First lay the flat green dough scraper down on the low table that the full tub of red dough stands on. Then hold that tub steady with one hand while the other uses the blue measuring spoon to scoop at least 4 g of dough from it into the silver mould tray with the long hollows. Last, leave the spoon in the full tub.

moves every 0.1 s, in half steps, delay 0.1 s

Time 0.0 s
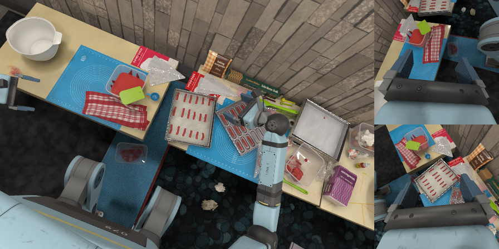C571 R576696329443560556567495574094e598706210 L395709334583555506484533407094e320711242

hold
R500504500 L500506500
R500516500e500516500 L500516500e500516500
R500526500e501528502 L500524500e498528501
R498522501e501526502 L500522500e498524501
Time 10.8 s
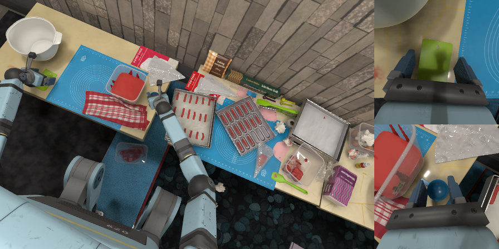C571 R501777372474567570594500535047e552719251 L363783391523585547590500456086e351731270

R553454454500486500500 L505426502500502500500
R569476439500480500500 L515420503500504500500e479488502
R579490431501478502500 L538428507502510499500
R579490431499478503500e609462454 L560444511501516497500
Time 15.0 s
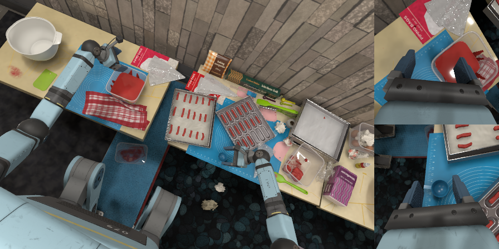C571 R590774292427566518524499597065e613695195 L459757404557579523537500407086e391724303

R504498500502536504500
R504498500502538504500
R506498499502538504500
R504498500501536502500
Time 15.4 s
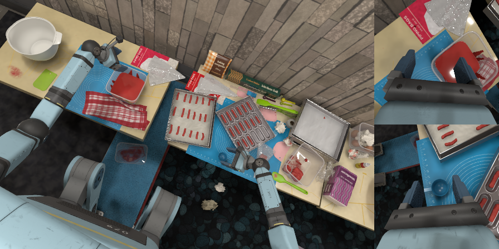C571 R590773292434564539550500586065e614694186 L460757404557579523537500407086e391724303

R504498498501536502500
R503498496504536503500
R503498496504536503500
R501500497501538502500
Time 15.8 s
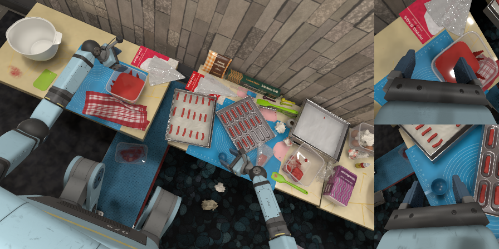C571 R591773291446562557572500569065e615692179 L460757404557579523537500407086e391724303

R503500496501538502500
R502498495503536501500
R499500494503536501500
R500500496503536501500
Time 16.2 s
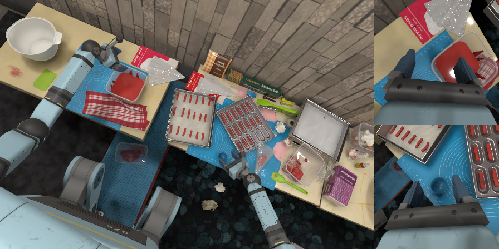C571 R592773290464561570589500546065e616689174 L460757404557579523537500407086e391724303

R498500496504536503500
R497498495505536502500e530446541
R497498495504536500500e525454543
R501500493502538499500
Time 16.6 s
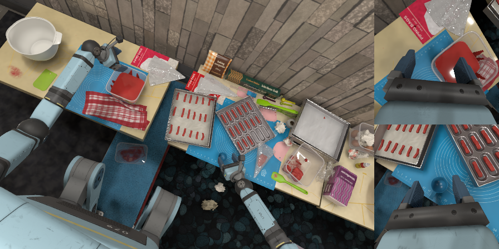C571 R591772289485558580598500519065e622679181 L460757404557579523537500407086e391724303

R496504493502538499500 L500500500
R495504494504536500500
R493502495504536500500
R493502495505536497500
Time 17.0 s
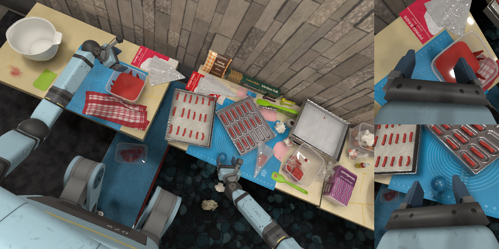C571 R591773288505557582600499494065e622680184 L460757404557579523537500407086e391724303

R491504496505536497500
R491504496506536499500
R489502497506536499500
R489502497505536497500
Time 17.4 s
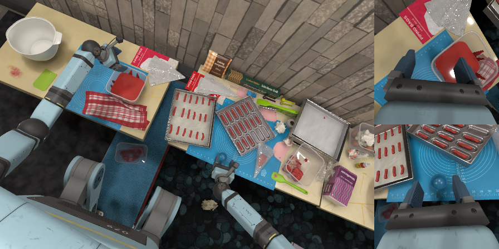C571 R589774287529553580594499467065e619686185 L460757404557579523537500407086e391724303

R488502495505536497500
R490502494505536497500
R490502494505532497500
R494502497504522498500
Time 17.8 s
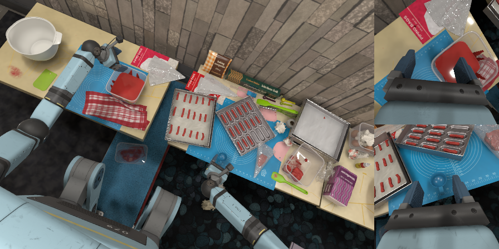C571 R586774285553549570580499440065e613696189 L460757404557579523537500407086e391724303

R496502497502514499500
R499500498502508499500
R498500501
hold
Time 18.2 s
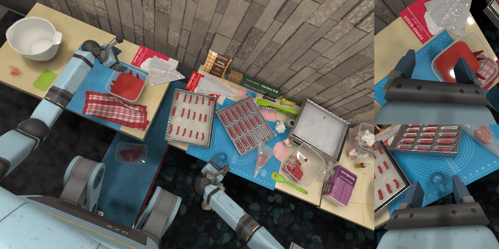C571 R585774285560547565574500432065e611699190 L460757404557579523537500407086e391724303

hold
R501502502500494500470 L500510500500500500460
R504504503500488500500 L500520500500498500460
R507508505500480500500 L500528500500498500460
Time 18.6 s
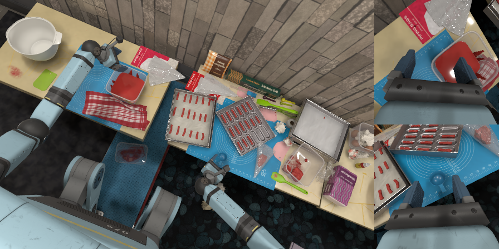C571 R586775285558547567576500435056e612698190 L460759404557579523537500407086e391724302

R510512506500472500500 L497532499500500500460
R511514503500470500500 L499530498500500500477
R509514504500470500500 L500524500
R506514503500478500500e509484500 L500516500
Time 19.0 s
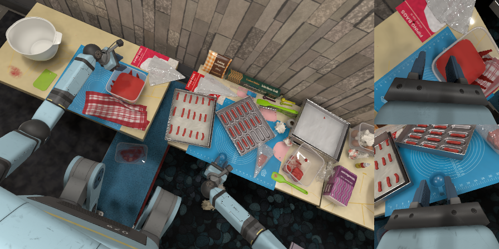C571 R587777286543547577587500451035e615694187 L459765404557579523538500408046e393724302

R504518503500486500500 L500512500
R501518502501492502500
R500518500
R500510500 L500500500
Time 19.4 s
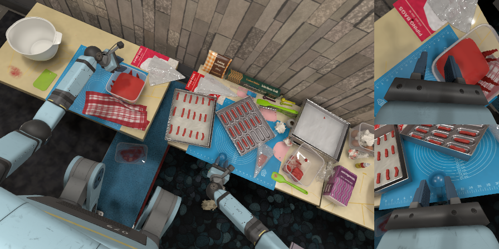C571 R588781287535547581592500460035e615694188 L459767404557579523538500408040e393724302

hold
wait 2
R500500500500500500497 L500500500500500500497
hold
hold
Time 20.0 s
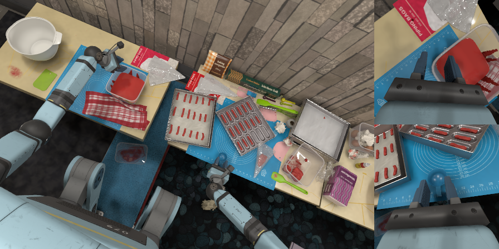C571 R588782287535547581592500460035e614694188 L459767404557579523538500408040e393724302

R500500500500500500497
L500500500500500500497
R500500500500500500497
L500500500500500500497
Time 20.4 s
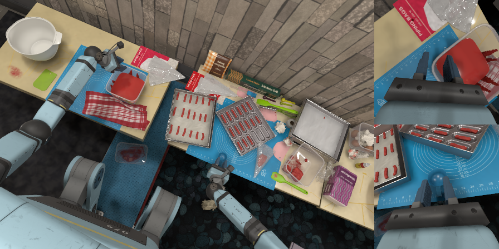C571 R588782287535547581592500460026e614694188 L459767404557579523538500408034e393724302

R500500500499500498497
L500500500500500500497
R500500500500500500497
L500500500500500500497
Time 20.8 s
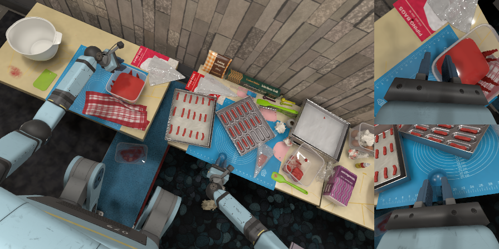C571 R588782287536547581592500460020e614694188 L459767404557579523538500408028e393724302

R500500500500500500497
L500500500500500500497
R500500500500500500497
L500500500500500500497
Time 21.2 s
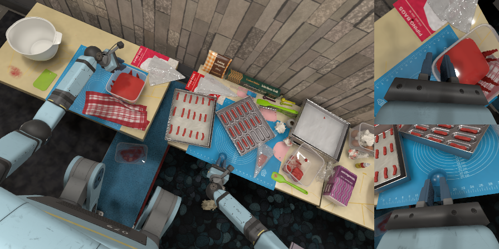C571 R588782287535547581592500460014e614694188 L459767404557579523538500408022e393724302

R500500500500500500497
L500500500500500500497
R500500500500500500497
L500500500500500500497
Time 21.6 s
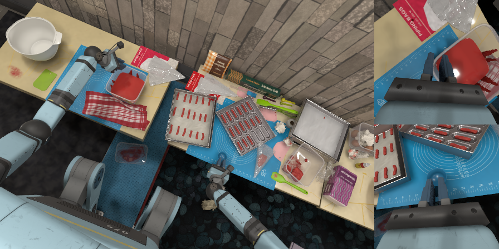C571 R588782287535547581592500460011e614694188 L459767404557579523538500408016e393724302

hold
L500500500500500500497
hold
hold
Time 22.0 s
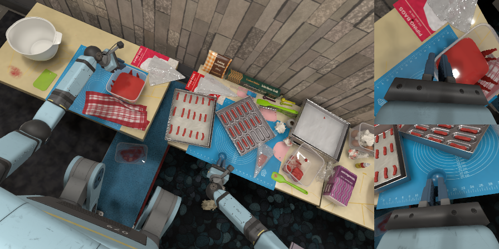C571 R588782287535547581592500460010e614694188 L459767404557579523538500407012e393724302

hold
R500484500
R498464501
R492438506498498501500
R481422515498496501500
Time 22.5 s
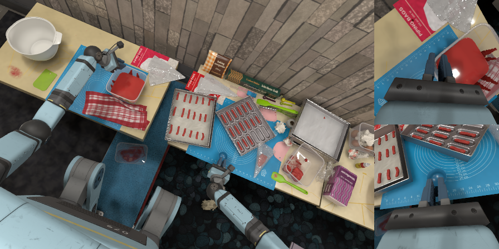C571 R588776287535547581592500460010e617690187 L459767404557579523538500407012e393724302

R457430534498494501500
R431452550496490500500
R416472560496486500500e489518560 L501504502500498500497
R414484563496486500500 L500502500500498500508
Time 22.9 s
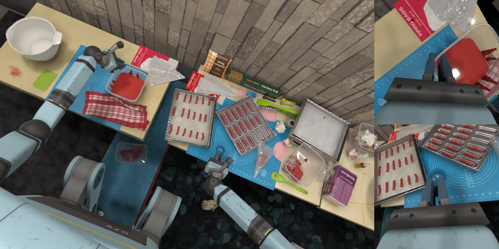C571 R576763296530550582594499466010e617689194 L459767404557579523538500407012e393724302

R412490564494486501500 L502502499
R411490563494486501500
R413490562495486503500
R414490563495486503500
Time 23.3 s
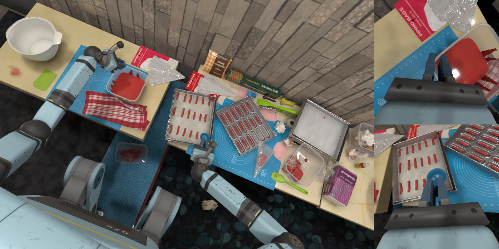C571 R557761310521553582597499476010e611696209 L459767404557579524538500408012e393725302

R411488563494484501500e466512581
R411488563496484500500e462508583
R413490562496486500500
R411490563494486501500
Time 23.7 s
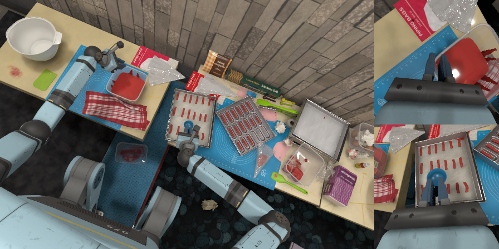C571 R538758324511556582599499488010e602698227 L459767404557579524538500408012e393725302

R411490563494486501500
R413488562494486501500
R412488560494486501500
R412488560494486501500
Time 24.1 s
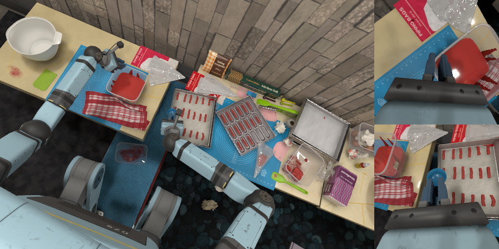C571 R518756339502560580600499498010e590699245 L459767404557579524538500408012e393725302

R412490560494486501500
R410490561492486502500
R410490556487486500500
R409490550483486498500
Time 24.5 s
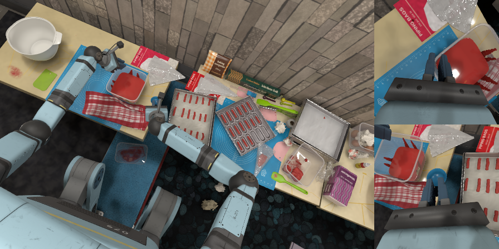C571 R498754352493565576600500509010e576696261 L459767404557579524538500408012e393725302

R404490546478488498500
R407496542473490496500
R422510536468492494500
R440524527465494494500
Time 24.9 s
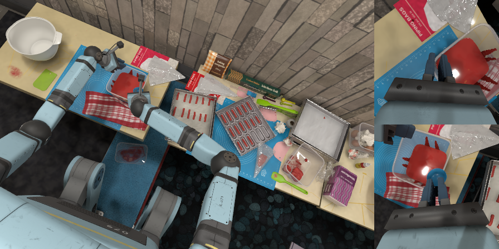C571 R480752362489576564599500517010e561690273 L459767404557579524538500408012e393725302

R464540517465496494500
R486552512465498494500
R497558506468500494500
R498558505472500494500
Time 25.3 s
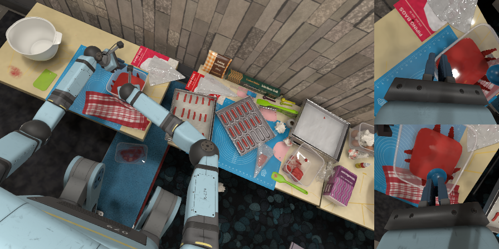C571 R472762367492592539598500520010e538688280 L459767404557579524538500408012e393725302

R498554505485500497500
R498546505495500498500
R498536510500500500500
R497526515504500500500
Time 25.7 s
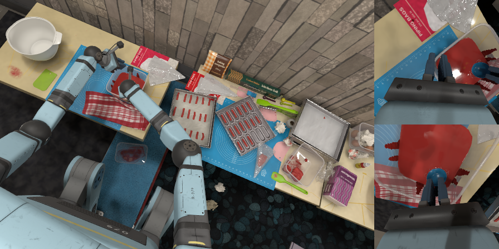C571 R471773368494596529598501520010e527692279 L459767404557579524538500408012e393725302

R496516522509500500500
R495508525510500502500
R493504526511500503500
R495502525514500504500
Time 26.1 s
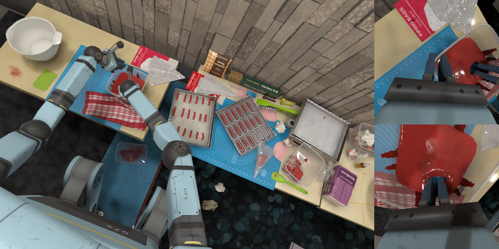C571 R470776373493594534598500520010e520692279 L459767404557579524538500408012e393725302

R493498526517500502500
R496494527520500503500
R497482520523500506500
R500468509528500506500
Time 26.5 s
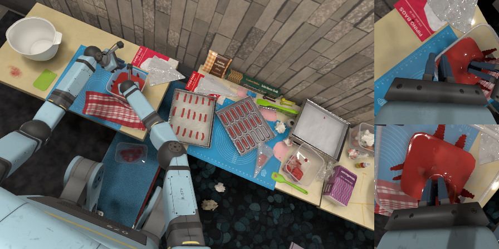C571 R469776378491589544598500520010e518693279 L459767404557579524538500408012e393725302

R501458502532500506500
R500454496534500509500
R502454487534500509500
R504454482536500508500
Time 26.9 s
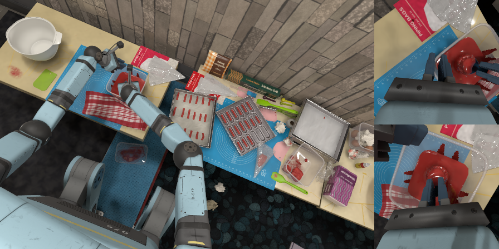C571 R469766378486573566598500520010e538693278 L459767404557579524538500408012e393725302

R503456480535500506500e556520477
R504458482531500507500
R502470487523500506500
R503482494515500503500
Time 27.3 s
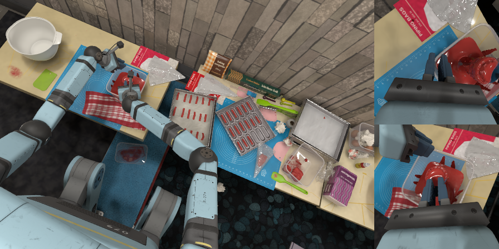C571 R470757374483556581598500520010e547697274 L459767404557579524538500408012e393725302

R503492496
R501498497503500501500 L500504500
hold
hold
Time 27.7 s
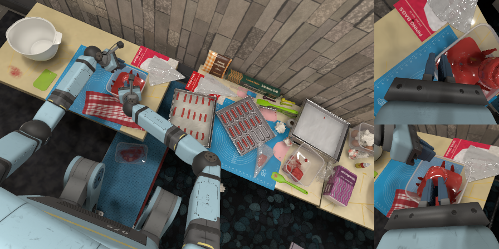C571 R470755373482550585598500521010e549699271 L459767404557579524538500408012e393725302

hold
R516500496500502500500
R535502489
R560504480500504500500
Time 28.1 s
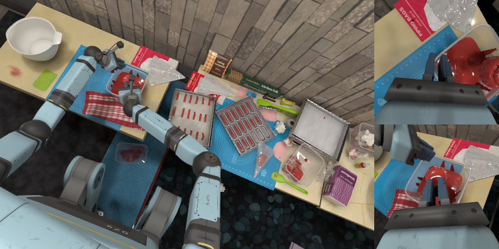C571 R473755372483550585598500520010e552699270 L459767404557579524538500408012e393725302

R579504474500504500500
R594506469500504500500
R600506466500504500500
R600506466500506500500
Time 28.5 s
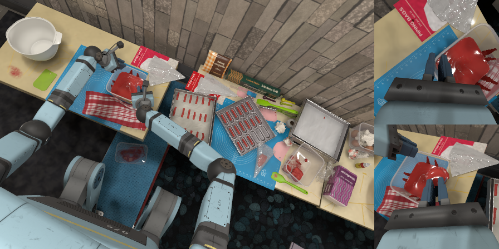C571 R491756366486550585599500517010e570699262 L459767404557579524538500408012e393725302

R600506466500506500500
R601506465500504500500
R601506465500504500500
R600506466500504500500
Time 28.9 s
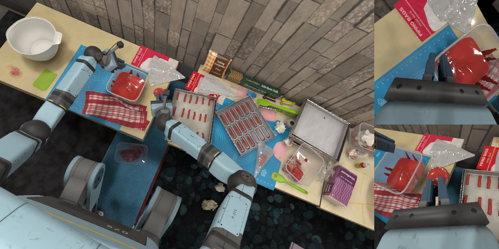C571 R513757357489550586599500513010e586698250 L459767404557579524538500408012e393725302

R601508465500506500500
R601506465500506500500
R600506466500504500500
R601506465500504500500
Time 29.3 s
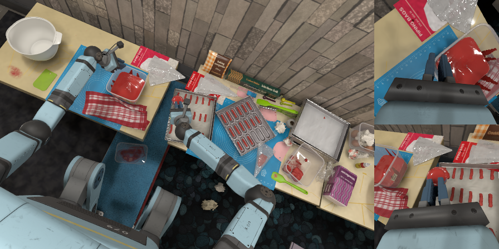C571 R535758349492550586600500509010e599695238 L459767404557579524538500408012e393725302

R601506465500506500500
R600506463500506500500
R601506465500504500500
R601506465500504500500
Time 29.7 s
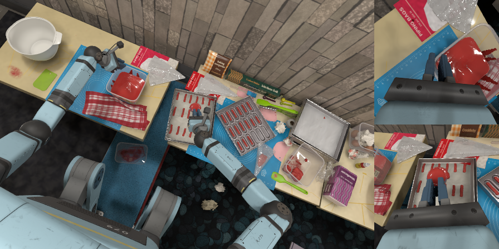C571 R558759341496550586600500505010e609691224 L459767404557579524538500408012e393725302

R600506466500506500500
R601506465500506500500
R601506465500506500500
R600506463500506500500
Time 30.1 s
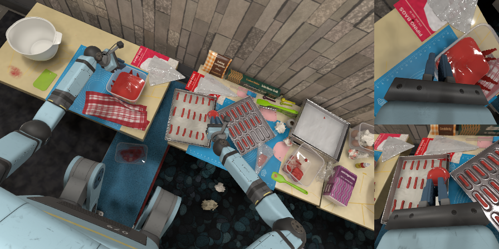C571 R580760333499550586600500501010e615687211 L459767404557579524538500408012e393725302

R600506463500506500500
R601508465497506504500
R601510465495508507500
R601510465490512512500
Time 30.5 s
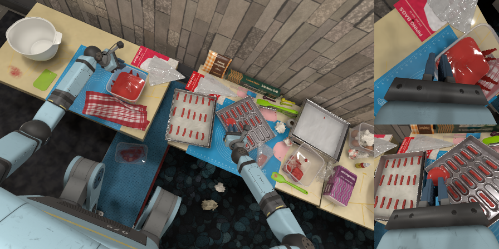C571 R602762325502552586600502496010e619684201 L459767404557579524538500408012e393725302

R600512466486516516500
R594512469483518520500
R589514471483518523500
R581514473483516523500
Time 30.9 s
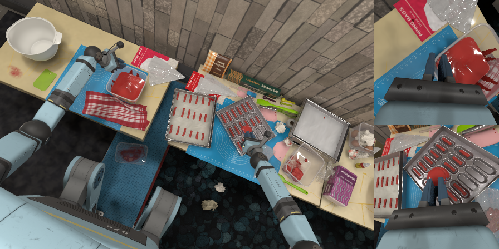C571 R624764317504561579597515483010e623674202 L459767404557579524538500408012e393725302

R571512476483516520500
R554508483486512516500
R533506490491508509500
R515502494496504505500
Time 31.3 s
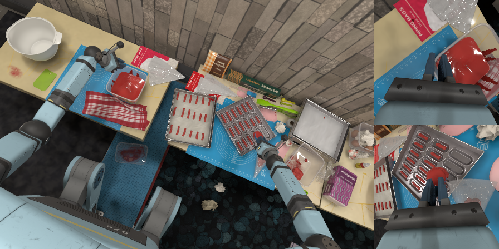C571 R638766312503569572592526471010e625665208 L459767404557579524538500408012e393725302

hold
hold
hold
hold
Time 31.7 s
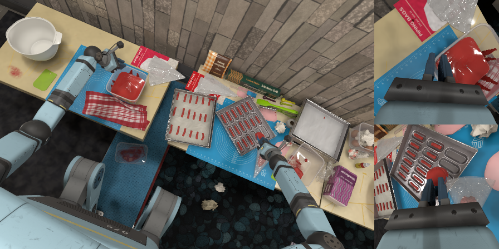C571 R639767311503570571591527470010e625664208 L459767404557579524538500408012e393725302

hold
hold
hold
hold
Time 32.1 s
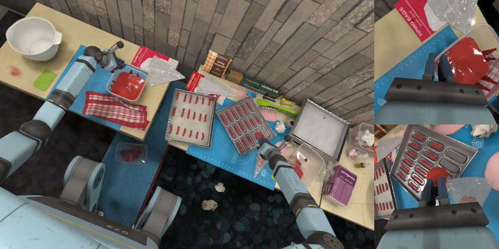C571 R639767311503570571591527470010e625664208 L459767404557579524538500408012e393725302

hold
hold
hold
hold
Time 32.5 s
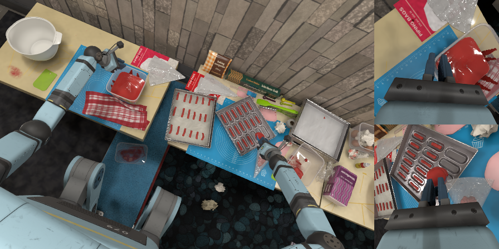C571 R639767311503570571591527470010e625664208 L459767404557579524538500408012e393725302

R500502500501514515500
R500502500502532533500
R500500500500548547500
R498498501500558561500
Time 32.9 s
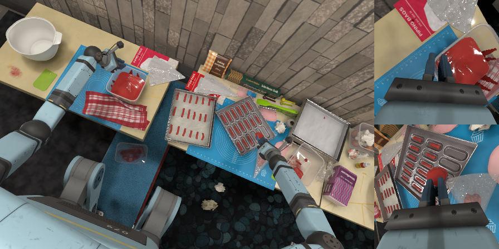C571 R639767311502570572583538460010e625665208 L459767404557579524538500408012e393725302

R500500500500562565500
R502500499500564565500
R501500502502564564500
R500500500502564564500
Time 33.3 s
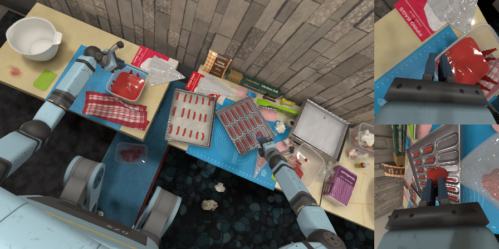C571 R639767311502570571522569431010e625663210 L459767404557579524538500408012e393725302

R500500500500564565500
R500500500500564565500
R501500502502564564500
R500502500501560563500
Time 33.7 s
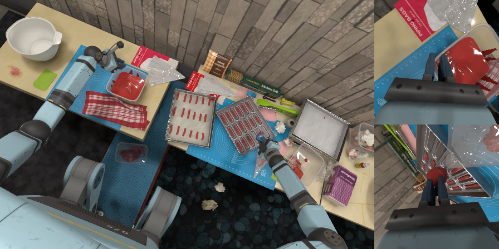C571 R639767311503570571453564439010e625662211 L459767404557579524538500408012e393725302

R498500501500550552500
R501500502500538538500
R503514501500520522500
R506524503501504506500
